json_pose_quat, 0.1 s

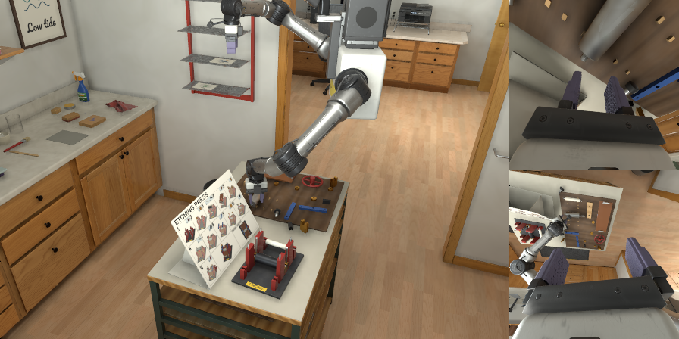R 544 -87 700, 0 0 -100, 0 -100 0, 94. L 417 199 81, 0 0 -100, -98 -19 0, 40. Base. Camera 345 1841 1195, 4 -86 -50, -100 -5 1
{"right": {"position": [0.544, -0.087, 0.700], "rotation": [0.000, 1.000, 0.000, 0.000], "gripper": 0.094}, "left": {"position": [0.417, 0.199, 0.081], "rotation": [0.002, 0.771, -0.637, 0.002], "gripper": 0.040}, "base": [0.000, 0.000, 0.000]}

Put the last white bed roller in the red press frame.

{"right": {"position": [0.544, -0.087, 0.699]}, "left": {"position": [0.452, 0.158, 0.079], "rotation": [0.002, 0.716, -0.698, 0.002]}}
